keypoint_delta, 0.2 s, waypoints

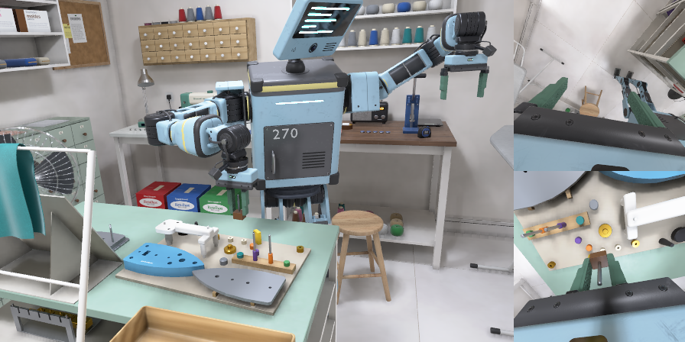R -75 448 1027, 0 100 -1, -91 0 41, 29. L 639 189 1254, 0 100 0, -100 0 -7, 110. Base. Camera 1460, -2 31 95, 100 5 0

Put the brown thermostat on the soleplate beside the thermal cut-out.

R439498510473500513525499489 L500500500 B500500500
